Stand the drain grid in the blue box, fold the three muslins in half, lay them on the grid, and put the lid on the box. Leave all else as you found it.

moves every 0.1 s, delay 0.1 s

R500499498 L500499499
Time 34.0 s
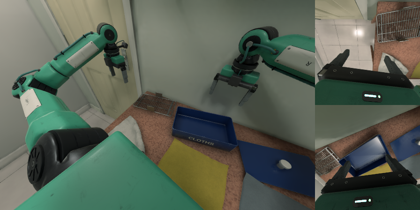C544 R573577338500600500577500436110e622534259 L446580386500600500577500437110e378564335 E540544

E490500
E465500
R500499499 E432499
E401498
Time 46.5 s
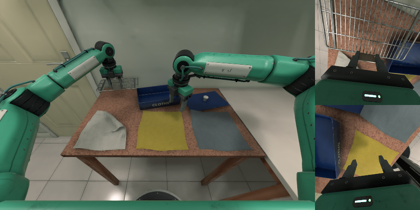C544 R526594344500600500554500416065e615539317 L441598390500600500598500519048e386564318 E500543

R518506493501512500496 L551499491500499500500e525491513
R517507492500512500500 L551499490501499500500e526496514
R517506492500513500497 L551500490501499500500
R518508493500513500500 L550502490
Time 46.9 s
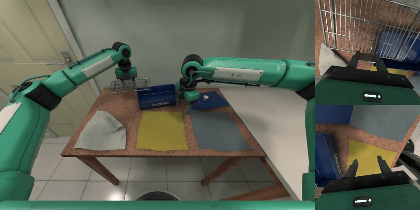C544 R533597341500600500537500407058e621540312 L462597386500600500598500520048e396561323 E500543

R517506493500513500496 L550500491
R517506492500512500500 L550500491500499500500
R517506492500512500496 L550500491
R517507493500513500500 L550500490e537498510
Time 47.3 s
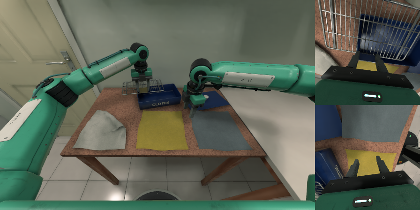C544 R540600339500600500520500402050e628542307 L484598383499600500598501521048e411562329 E500543

R517507493500513500496 L549500490e538496509
R517507493500512499500 L541500492501499499500
R516507492500512499500 L533500494
R513505493500510500500 L519499496
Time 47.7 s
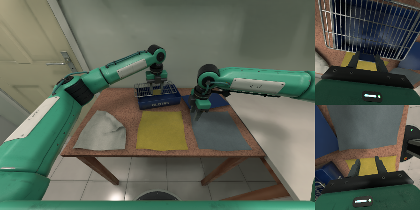C544 R548604336500600500501500400046e634544302 L502599380500600500597500522048e424561332 E500543

R510503495500508500500 L509498497500500500500
R505502497500505500500
R501500499500502500497 L500499499
R499499499500500500497 L499499499
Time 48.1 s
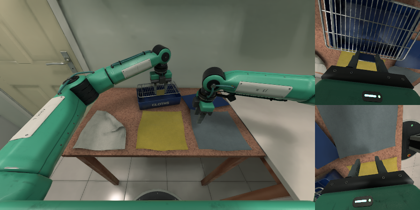C544 R551605335500600500493500400043e636545300 L504599380500600500597500522048e426561332 E500543

hold
hold
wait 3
R498498499 L497499499
hold
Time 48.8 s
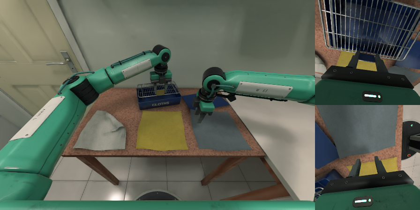C544 R551605335500600500494500400043e636545300 L504599379500600500597500522048e426561332 E500543

hold
hold
L500508500500498500500
L500516501500497500500
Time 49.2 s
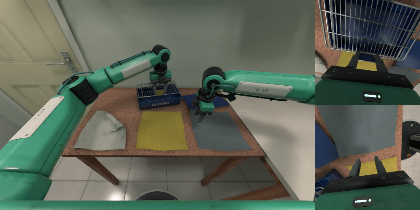C544 R550605335500600500494500400043e636545300 L504600380500600500597500523048e426562332 E500543

R499499499 L499520501
L499519500
L499521500501500500500
L499523500
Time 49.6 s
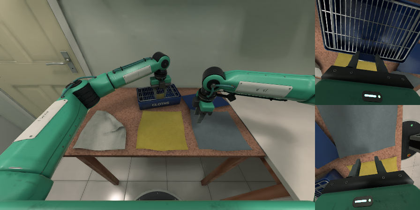C544 R550605335500600500494500400043e636545300 L504609380500600500597500525048e426567332 E500543

L498524500
L499523499e500511499
L499518499e500508499
L499512499e502506500
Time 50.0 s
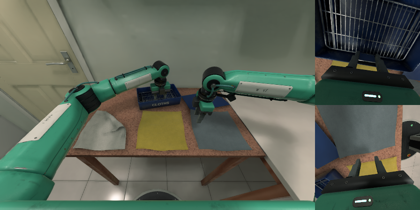C544 R550605335500600500494500400043e636545300 L504619380500600500597500525048e425572331 E500543

L499506499e502504500
L499501499
hold
hold
L499500499500500500517
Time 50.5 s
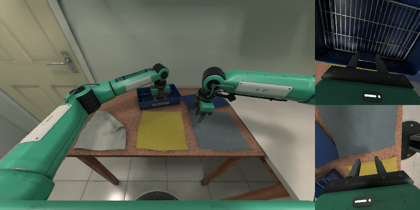C544 R550605335500600500494500400043e636545300 L504621380500600500597500525048e425573331 E500543

R499499499
hold
hold
R497499499 L499490499
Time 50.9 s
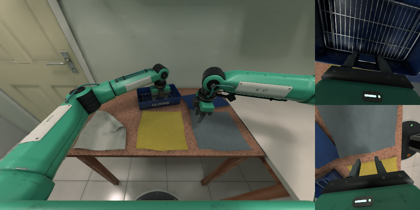C544 R550605335500600500494500400043e636545300 L504621380500600500597500525065e425573331 E500543

R494499499 L499474499
R491498499 L499458499
R489498499 L499450498500501500500
R489498499e491495508 L497455495500505500500e501475501
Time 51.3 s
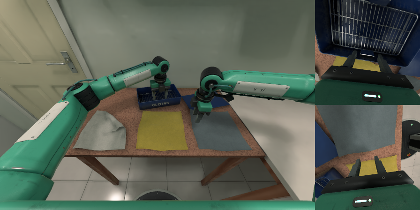C544 R547605335500600500493500400043e634545302 L504606380500600500597500525065e425566332 E500543

R490499499 L493470489500512500500
R492498499 L490485485500516500497
R494499499 L489495484500518500500
R495499499 L490500484500519500496
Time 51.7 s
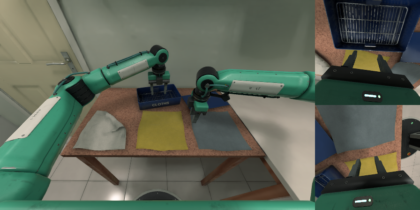C544 R544605335500600500493500400043e632543304 L501598375500600500600500504062e421562331 E500543

R496499499 L490502484500519500500
R496499499 L490503483500518500500
R495499499 L490502484500518500500e486498497
R495499498 L490502484500519500497e486493497
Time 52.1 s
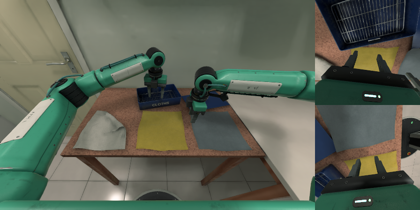C544 R543605335500600500494500400043e630543305 L497600369500600501597500476060e414563330 E500543

R495499498 L490501484500519500500
R496499499 L490502483499518501500
R496498500 L491501484499518500500
R496499499 L490502484500518500497
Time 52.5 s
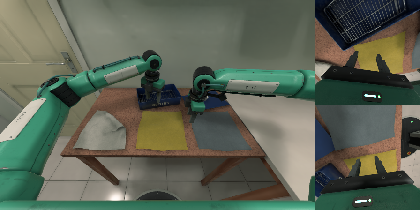C544 R541604335500600500494500400043e629543306 L493600362500600500587500451057e408562328 E500543

R495499499 L490502484500519500500
R495499499 L490502484500519500500
R496499499 L490502484500519500500
R496499499 L490502484500518500497
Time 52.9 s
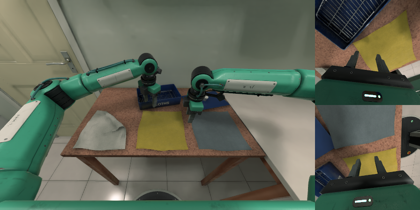C544 R540604335500600500494500400043e628543307 L489601356500600500570500429054e403564326 E500543

R496499499 L490502484500518500500
R495499499 L490502484500518500500
R495499499 L490502484500519500500
R496498500 L491502484500519500497
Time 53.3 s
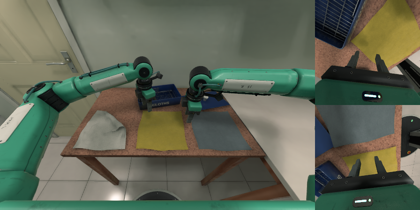C544 R538604335500600500494500400043e627542309 L486603349501600500548500413051e398565324 E500543

R496498500 L491502483500518501500e488499495
R496499499 L491501483500518501500
R496499499 L490501484499519500500
R496499499 L490502484499519500497
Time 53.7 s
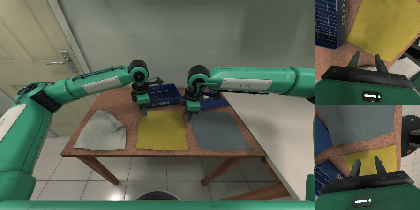C544 R536604335500600500493500400043e625542310 L482603343500600500523500403048e393565322 E500543

R495499499 L490502484500518500500
R496499499 L491502486500517500500
R497499499 L493501488500514500500
R498499499 L495501491500510500500
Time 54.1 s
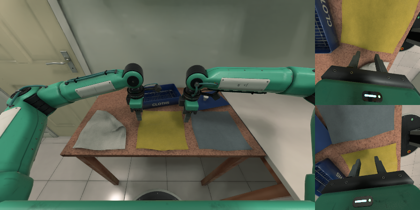C544 R535603335500600500494500400043e624542311 L478604337500600500498500400045e389566320 E500543

L497500494500506500500
hold
hold
hold
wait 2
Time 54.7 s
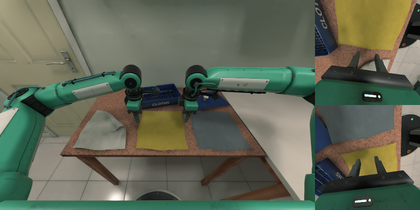C544 R535603335500600500494500400043e624542311 L477604336500600500493500400045e388566319 E500543

L501499499
hold
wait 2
R500515498 L500514500
R499531498501500500500e497512505 L499530502500499500500
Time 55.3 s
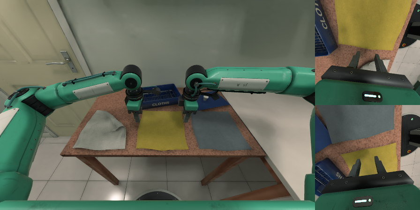C544 R535604335500600500494500400043e624543311 L478605336500600500493500400045e388567319 E500543

R498539499 L499538503500498500500
R498537499 L499537502501498500500
R499531498 L499531500
R499522499 L500522500
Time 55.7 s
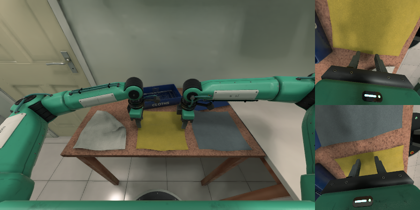C544 R534620335500600500493500400043e623550313 L477621337500600500495500400045e387576317 E500543

R500513499 L500513499
R500507499 L500507499
R500503499 L500502499
hold
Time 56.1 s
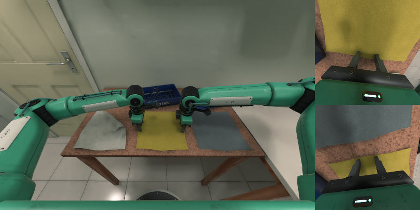C544 R534625335500600500493500400043e623552314 L477626337500600500495500400045e387578317 E500543

L500500500500500500497
hold
hold
hold
